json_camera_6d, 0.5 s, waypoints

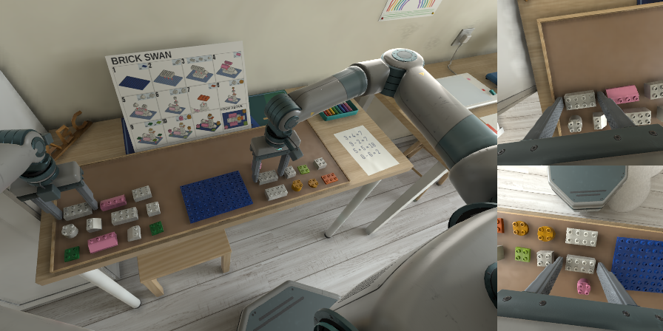R 61 28 830, -8 60 80, -94 22 -26, 77. L -472 120 716, -8 60 80, 92 -25 29, 77. Camera 713, 8 -60 -80
{"right": {"position": [0.061, 0.028, 0.830], "rotation": [0.327, 0.773, -0.544, -0.942, 0.217, -0.257], "gripper": 0.077}, "left": {"position": [-0.472, 0.120, 0.716], "rotation": [-0.373, -0.761, 0.531, 0.924, -0.254, 0.285], "gripper": 0.077}}

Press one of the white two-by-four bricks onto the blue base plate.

{"right": {"position": [0.060, 0.033, 0.837], "rotation": [0.326, 0.774, -0.543, -0.942, 0.216, -0.259], "gripper": 0.052}, "left": {"position": [-0.472, 0.119, 0.717], "rotation": [-0.370, -0.763, 0.530, 0.925, -0.252, 0.284], "gripper": 0.052}}
